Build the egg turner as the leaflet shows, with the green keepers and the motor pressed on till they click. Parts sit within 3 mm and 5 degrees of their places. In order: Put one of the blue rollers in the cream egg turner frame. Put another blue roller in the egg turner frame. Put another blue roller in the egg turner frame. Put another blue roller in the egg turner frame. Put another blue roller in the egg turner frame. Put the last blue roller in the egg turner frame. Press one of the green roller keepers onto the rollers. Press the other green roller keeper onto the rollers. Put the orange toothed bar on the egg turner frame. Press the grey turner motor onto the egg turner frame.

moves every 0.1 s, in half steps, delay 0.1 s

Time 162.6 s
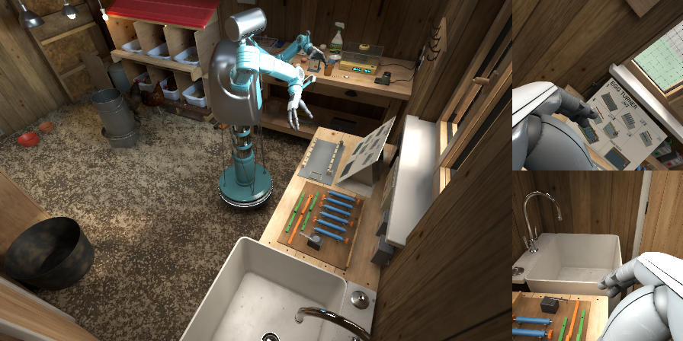C546 R548680501549576458435500424096t515488623i521606624m504606625e486612511 L585677651485514402406466509096t515512623i521394624m504394625e520712722

hold
R500494500 L500494500
R498482500e498484500 L498482500e497476508
R498466500e498464500 L498464500e494454513
R498452500e498454502 L498452502e494442513
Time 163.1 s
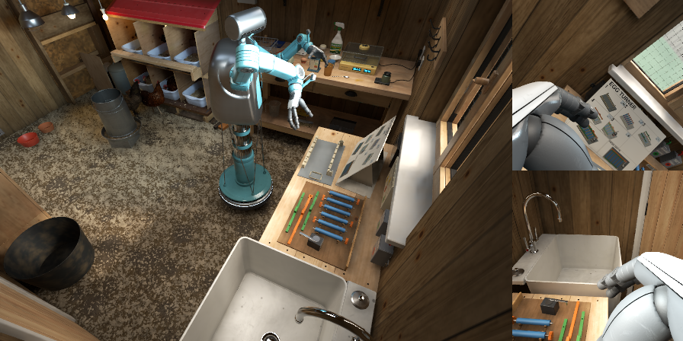C546 R548677501549576458435500424096t515488623i521606624m504606625e486611511 L585674651485514402407466509096t515512623i521394624m504394625e520710723

R500446500e493452505 L498446500e498442510
R502452500e495454503 L502452500e499448506
R502458500e499456504 L502458500e497452504
R500460500e500458502 L500462500e495454503
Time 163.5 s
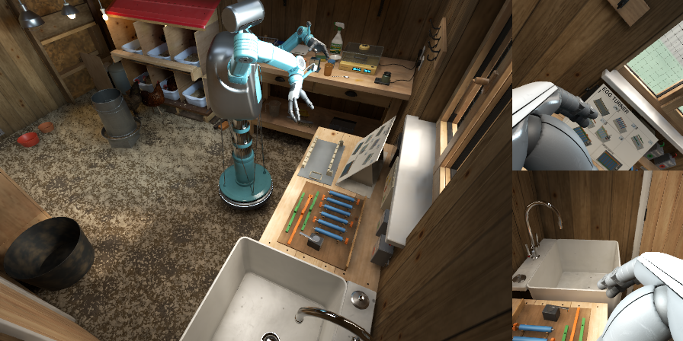C546 R547667501549577458435500424096t515488623i521606624m504606625e485601511 L585663651485514402407466509096t515512623i521394624m504394625e520698725

R500460500e500458502 L500460500e495454505
R500462500e502458502 L502462500e495454505
R500470500e506460503 L502470500e491458505
R502484500e508472501 L500484500e491472505
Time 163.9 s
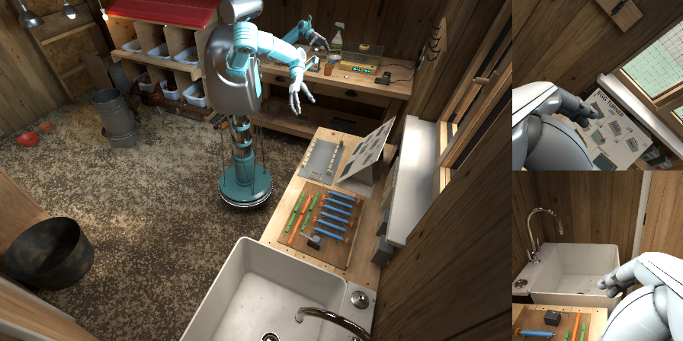C546 R547658501549576458435500424096t515488623i521606624m504606625e485592512 L585655651485514402406466509096t515512623i521394624m504394625e519688726

L500496500
hold
hold
hold
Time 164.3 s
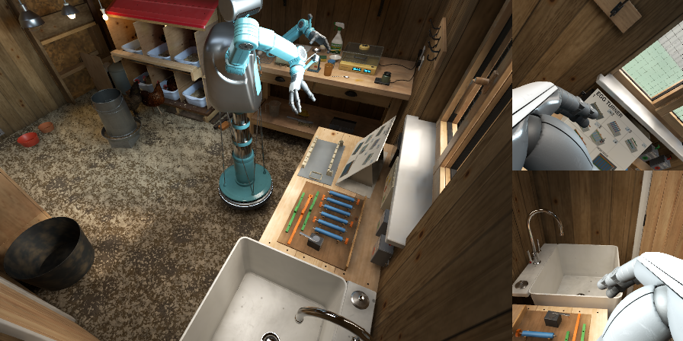C546 R548657501549576458435500424096t515488623i521606624m504606625e486589512 L585654651485514402407466509096t515512623i521394624m504394625e517685726

hold
B501498498
B503493493
B505486486
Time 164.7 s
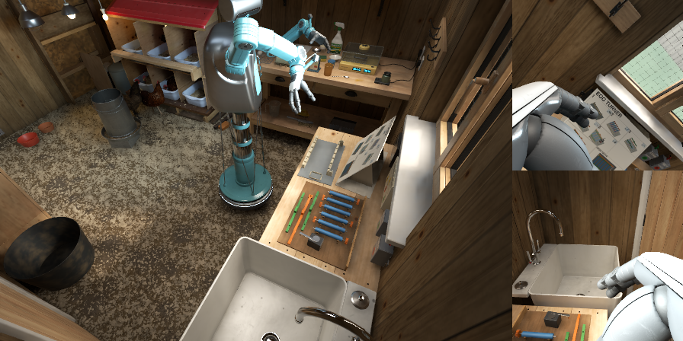C546 R547657501549576458435500424096t515488623i521606624m504606625e486589512 L586654650485514402407466510096t515512623i521394624m504394625e518685726

B508479478
B511473472
B513467466
B514461460
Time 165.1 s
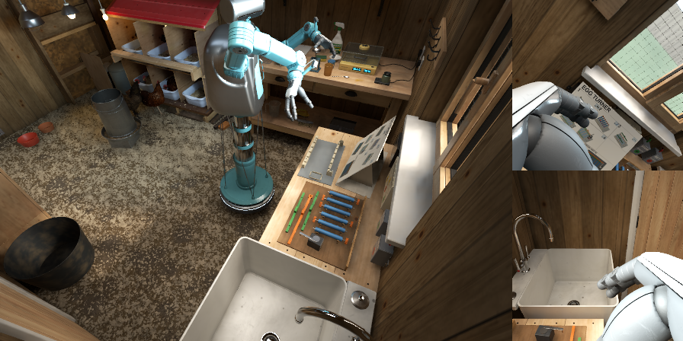C546 R542657485546576455430500429096t515488623i521606624m504606625e482589502 L591654631478514404407466516096t515512623i521394624m504394625e527685714

B516455455
B518450450
B519446445
B520443441
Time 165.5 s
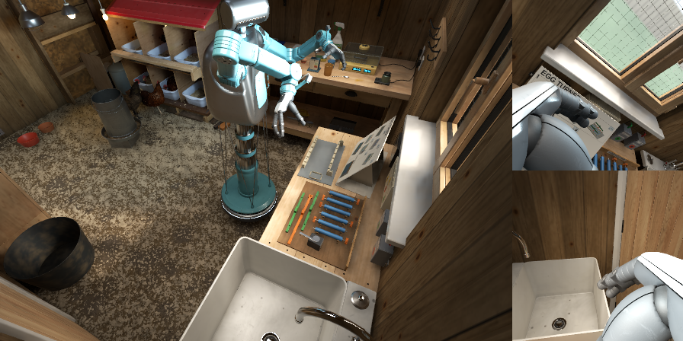C546 R527657454539576448420500440096t515488623i521606624m504606625e471589481 L596654592464514408411466529096t515512623i521394624m504394625e544684685

B521439438
B521436435
B522434433
B523433432
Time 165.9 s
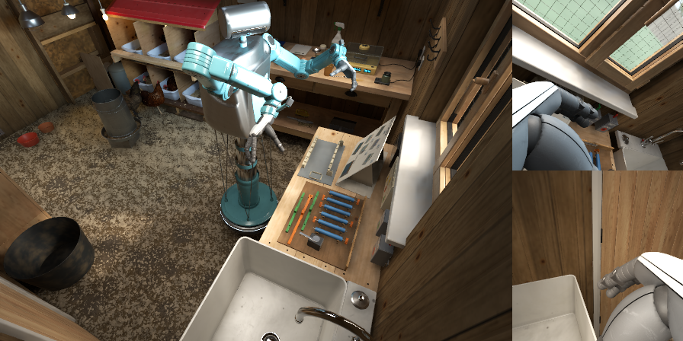C546 R501657417528576442410500456096t515488623i521606624m504606625e451589455 L595654539447514416418466546096t515512623i521394624m504394625e561684641

B523432431
B522432431
B522433432
B522434433
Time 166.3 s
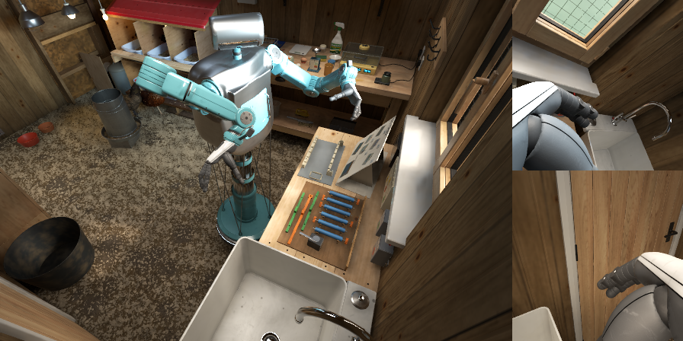C546 R464657384515576437403500476096t515488623i521606624m504606625e423589431 L582654483431514429430466562096t515512623i521394624m504394625e570684590

B522436435
B521439438
B520443441
B519446445
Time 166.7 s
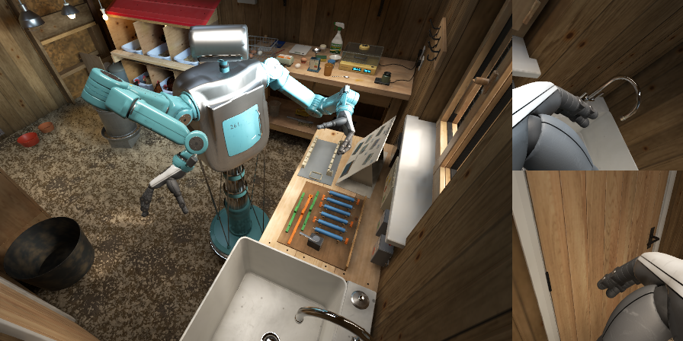C546 R424657360503577436400500495096t515488623i521606624m504606625e393589414 L559654434418514444443466575096t515512623i521394624m504394625e569684541

R499498504 B518451449
B516456454
B514461460
B512466466
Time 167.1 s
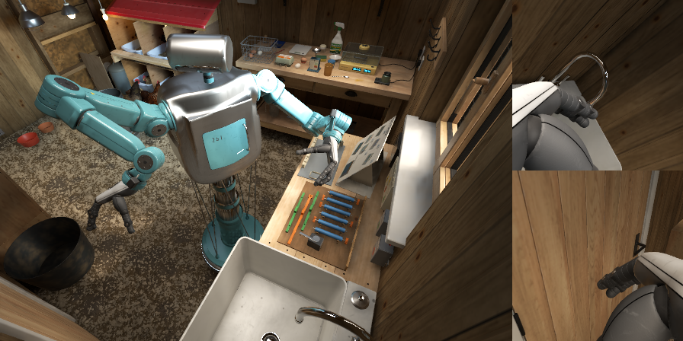C546 R391657347493577436401500511096t515488623i521606624m504606625e367589405 L536654400411514457455466582096t515512623i521394624m504394625e561684502

B510473472
B508479478
B506486485
B504492492
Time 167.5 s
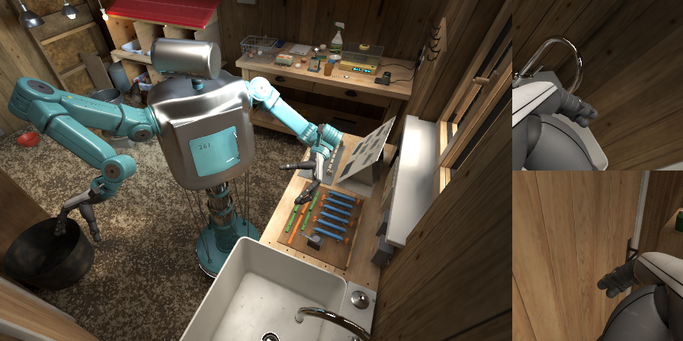C546 R372657343488577437402500519096t515488623i521606624m504606625e352589402 L521654384408514464462466586096t515512623i521394624m504394625e554684482

hold
hold
hold
hold
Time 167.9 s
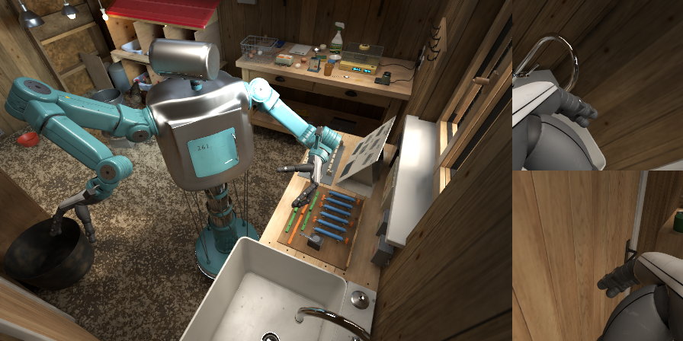C546 R371657342488576437402500519096t515488623i521606624m504606625e350589401 L520654382407514465462466586096t515512623i521394624m504394625e552684478

hold
hold
hold
Li501500500m501500500
Li502500500
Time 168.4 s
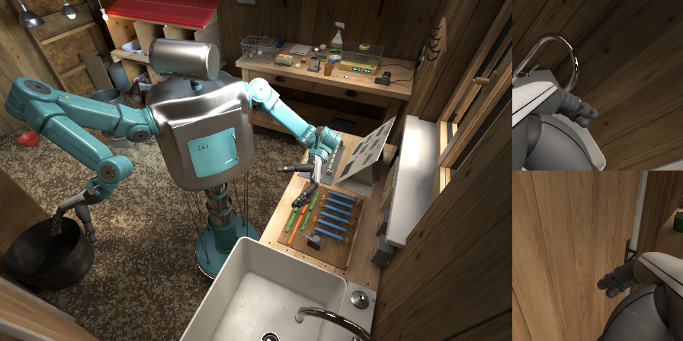C546 R371657342487576437402500519096t515488623i521606624m504606625e350589401 L520654382407514465462466586096t515512623i521394624m504394625e552684478

Lm502500500
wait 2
Li501500500
hold
Lt500498501i500505501m500502500
L502504502502498490500t500493501i500511501m500508500
L503510505505496479500t500488501i500514501m500512500
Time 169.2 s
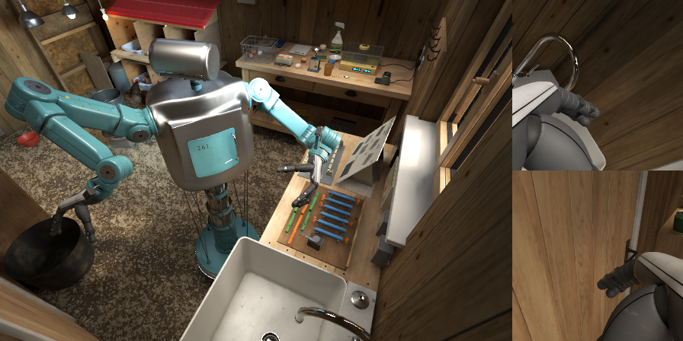C546 R371657342487576437402500519096t515488623i521606624m504606625e350589401 L520654382407514465462466586096t515512623i524396625m506394625e552684478

L507516507510494463500t500487501i500512500m500512500
L509522509513492453500t500490501i500511500m500512500
L511528510514488448500t500495499i500511500m500512500
L512532512515488444500t500497498i500511500m500512500
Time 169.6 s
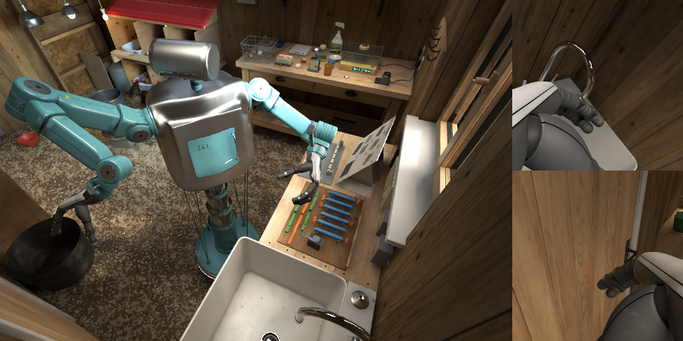C546 R371657342487576437402500519096t515488623i521606624m504606625e350589401 L521658384415538463451471582072t515497626i524412626m506408625e556679479

L514536512515486444500t500493499i500511500m500512500
L516540513513484443500t500490500i500512500m500512500
L520546515512484445500t500489500i500505500m500511500
L524550516514482446500t500489500i500505500m500505500
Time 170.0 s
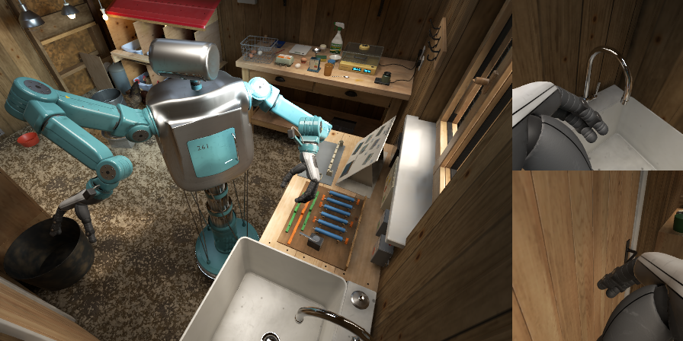C546 R371657342487576437402500519096t515488623i521606624m504606625e350589401 L525667386442572461434486573051t515491624i524426626m506423625e560673478

L529558519514478448500t500490500m500504500
L533568521514474450500t500498499i500504499m500503499
L544582527513468453500t501483497i499510498m500511497
L554594531510464459500t500497500i501500500m500501500
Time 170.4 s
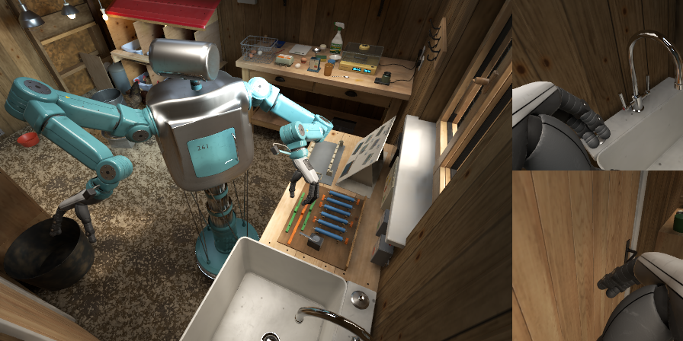C546 R371657342487576437402500519096t515488623i521606624m504606625e350589401 L533680390480591464421507561034t515480624i524431625m506430625e560672477

L564600534507462469500t500490498i500503499m500503499
L567602537505458481500t499504501i501495501m500495502e491530533
L569602539501454492500e491528533
L571600541498452502500
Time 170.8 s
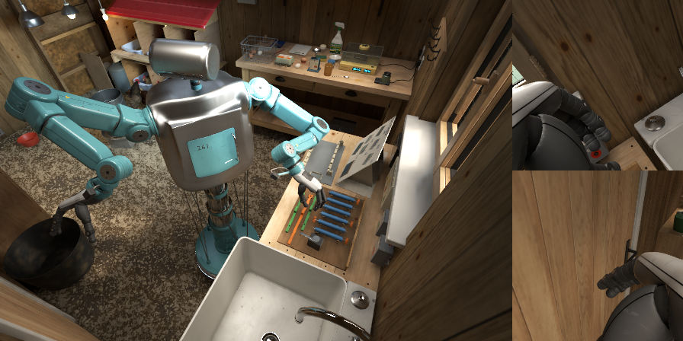C546 R371657342488576437402500519096t515488623i521606624m504606625e350588401 L547701398511594469411523538022t516471623i524434624m506434624e558678482

L568598543497448508500
L566596545494444511500
L562592546494444513500
L558586545494444513500e482524511
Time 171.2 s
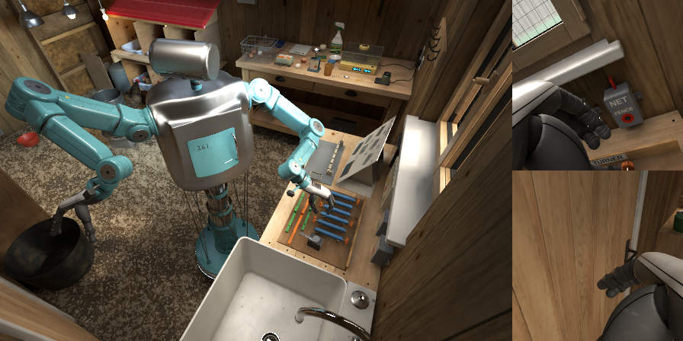C546 R371657342488576437402500519096t515488623i521606624m504606625e350589401 L562722407518594473402519502029t515476624i524431625m506431626e554685489

L554580547494442511500e481522503
L550576546495442509500
L544572545493442507500
L540568545493442505500
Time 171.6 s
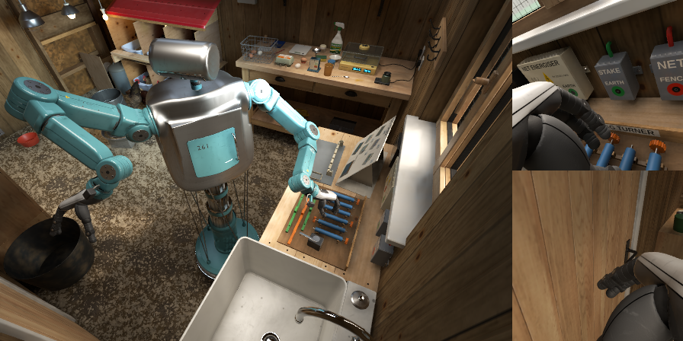C546 R371657342488576437402500519096t515488623i521606624m504606625e350589401 L573740417521595476409510460030t515476624i524431625m506431626e550690490

L537562546493442503500
L535558546494442501500
L528550541496448499500
L521540532498458500500e487508478
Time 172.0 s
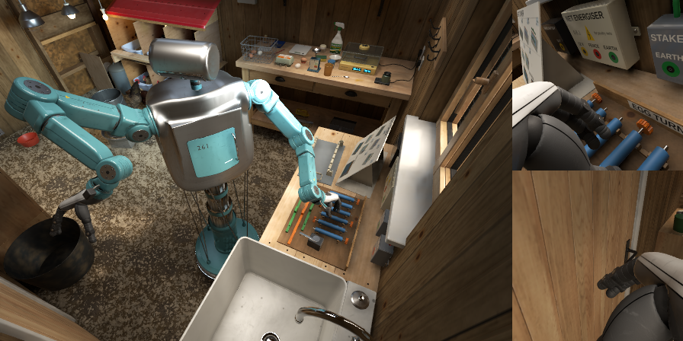C546 R371657342488576437402500519096t515488623i521606624m504606625e350589401 L582753428527594482434505425030t515476624i524431625m506431626e544696488

L517526523498470498500e495502481
L510518516498480498500
L505508507498488500500
L502502502
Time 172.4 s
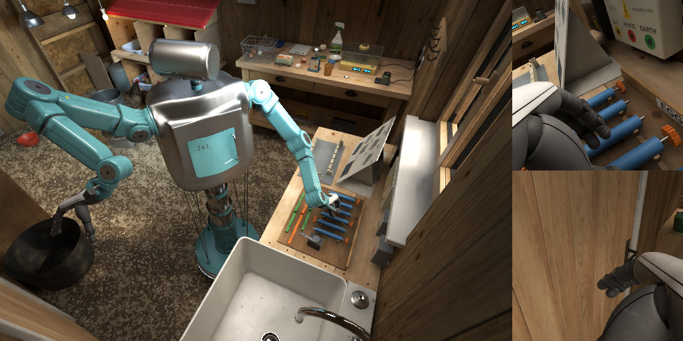C546 R371657342487576437402500519096t515488623i521606624m504606625e350589401 L585760433532594487454504411030t515476624i524431625m506431626e542697484

hold
hold
L501514504
L503530509
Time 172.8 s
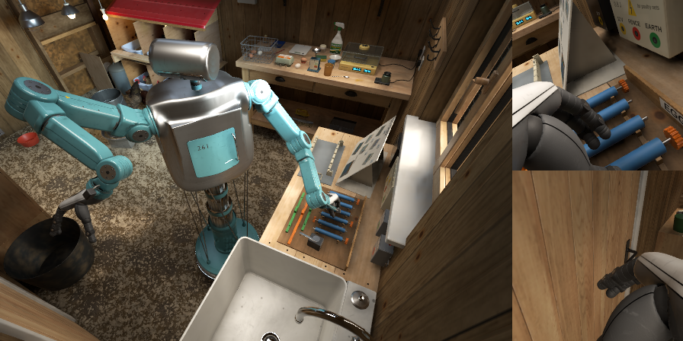C546 R371657342487576437402500519096t515488623i521606624m504606625e350589401 L586761434532594488456503410030t515476624i524431625m506431626e542697484

L504544511500498500500
L507548509
L507544505
L508538499
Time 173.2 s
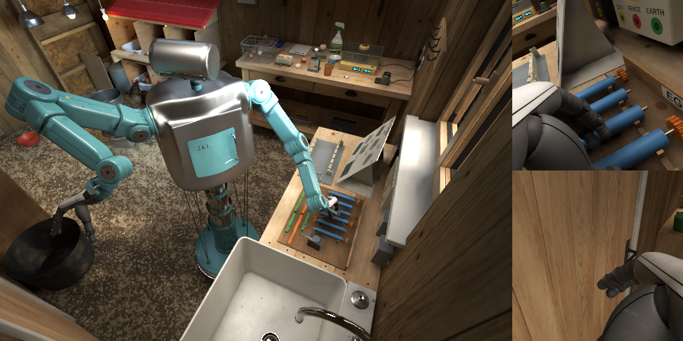C546 R371657342487576437402500519096t515488623i521606624m504606625e350589401 L587770436532594488457503410030t515476624i524431625m506431626e539699482

L510532498500500498500
L509526497
L504516499
L502506500
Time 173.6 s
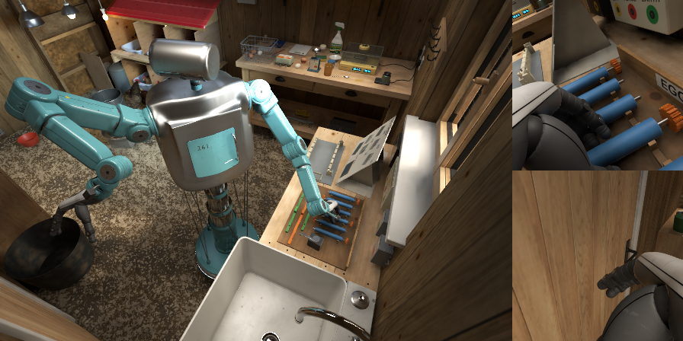C546 R371657342488576437402500519096t515488623i521606624m504606625e350589401 L589776435533594488457504410029t515476624i524431625m506432625e537699477

hold
Lt500497500i500503500m500502500
Lt500495500i500505500m500505500
Li500505500
Lt500496500i500505500m500505500
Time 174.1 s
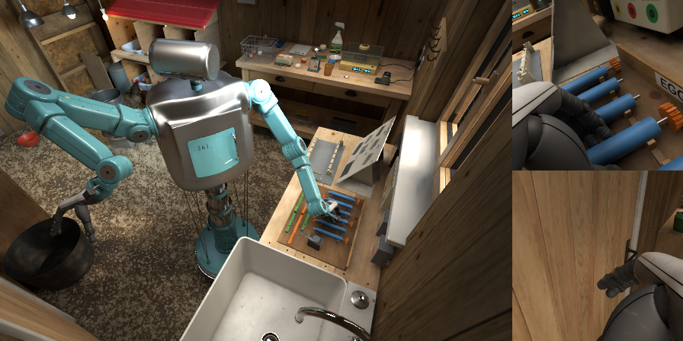C546 R371657342488576437402500519096t515488623i521606624m504606625e350589401 L589776435533594488457504410024t515474624i524433625m506435625e536699476

Lt500496500i500505500m500505500
Lt500501500i500506500m501500500
Lt500498499i499502499m500501499
Lt501493498i499503498m500503498
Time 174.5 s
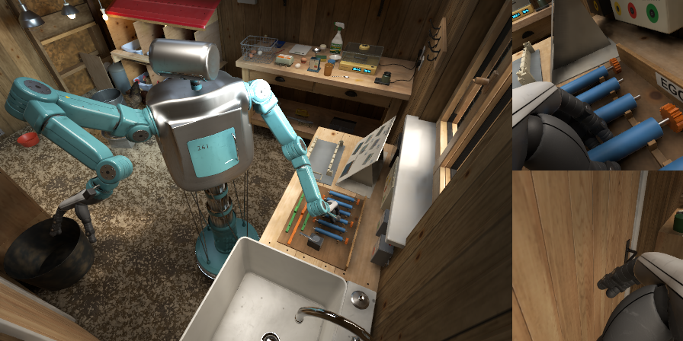C546 R371657342488576437402500519096t515488623i521606624m504606625e350589401 L589776436533594488457504410019t515472625i525438626m507438626e536699476

Lt501488497i498504498m499506498
Lt501488497i499505498
Li499506498
hold
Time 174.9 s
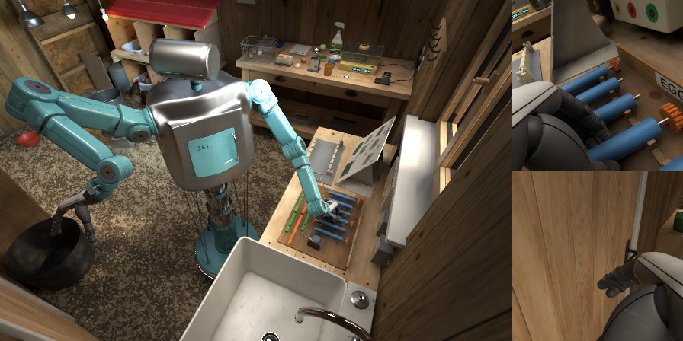C546 R371657342487576437402500519096t515488623i521606624m504606625e350589401 L589776435533594488457504410017t515470624i524438625m506439625e536699476

hold
L500480500
L499458508
L496440536502498502500
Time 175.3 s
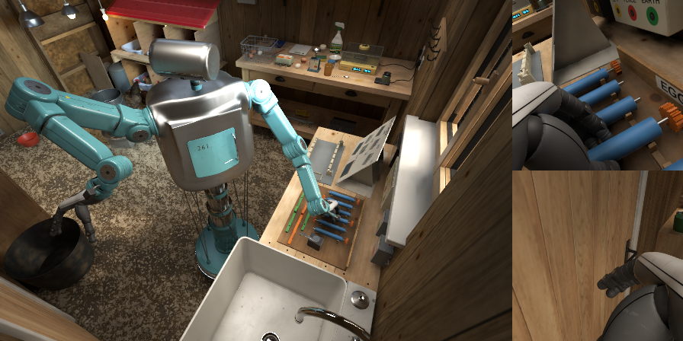C546 R371657342487576437402500519096t515488623i521606624m504606625e350589401 L589774435533594488457504410016t515470624i524438625m506439625e537699477

L492436568e540490595
L490440594502498500500
L489450610504500501500
L492460618506502503500
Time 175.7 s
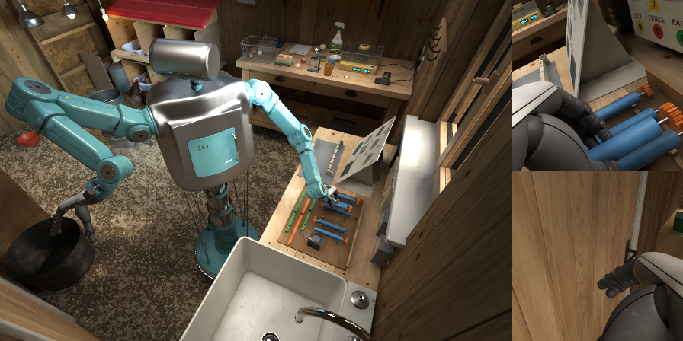C546 R371657342488576437402500519096t515488623i521606624m504606625e350589401 L587761451532594489458504410016t515470624i524438625m506439625e544697496

L493466622508502503500e527450613
L495472625508504503500e528434608
L497474625507506505500
L501474626507508507500
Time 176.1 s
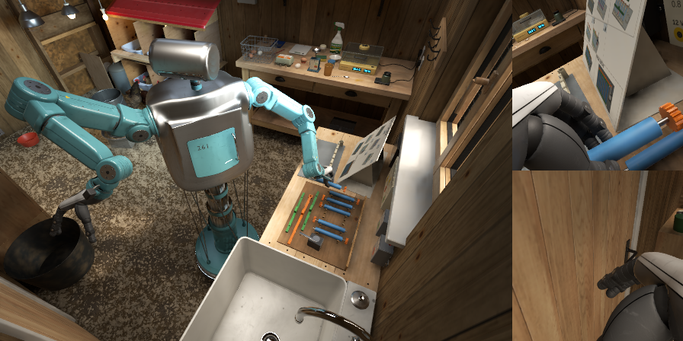C546 R371657342488576437402500519096t515488623i521606624m504606625e350589401 L585754476530595493455507411016t515470624i524438625m506439625e549687521

L504474620505508507500
L505482588503506507500
L504490555
L504492541501502504500
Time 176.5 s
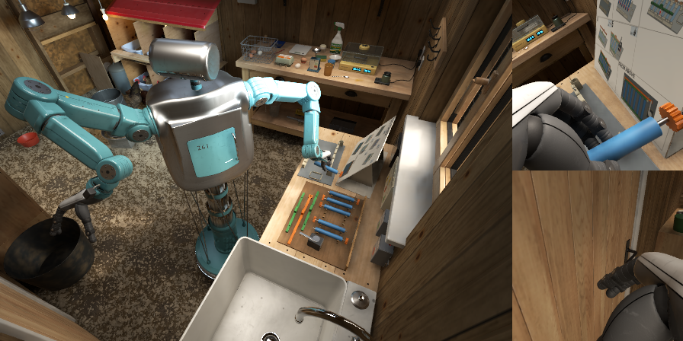C546 R371657342488576437402500519096t515488623i521606624m504606625e350589401 L585750498525597493450507414016t515470624i524438625m506439625e555665536

L502492539e518442499
L502492537499502504500e510454502
L502494537499502504500e498468516
L504494541499504504500e471494546
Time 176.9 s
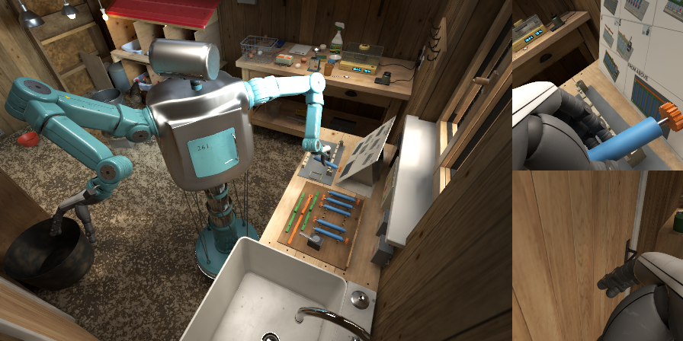C546 R371657342487576437402500519096t515488623i521606624m504606625e350589401 L585748505523597492448506415016t515470624i524438625m506439625e559653537

L506492554499504504500e425528592
L510488568497504504500e390548609
L511488575497504504500e380548597
L517490590495506503500t500490497i499505499m500506497e370546579
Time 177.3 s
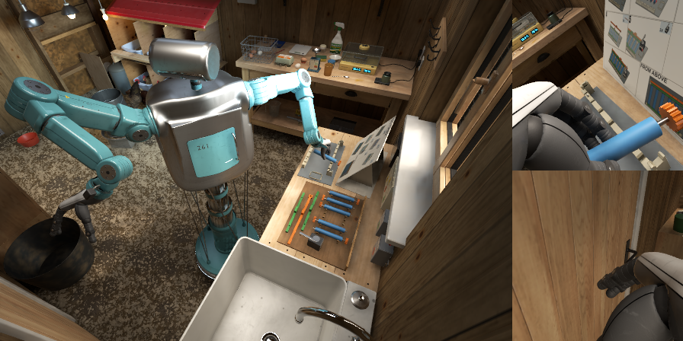C546 R371657342488576437402500519096t515488623i521606624m504606625e350588401 L587746517519598490446502416016t515470624i524438625m506439625e545657552

L522494609493506505500e365542564
L526498623493504503500e374540543
L527506626492500501500e400544519
L529518624490496498500e423554498
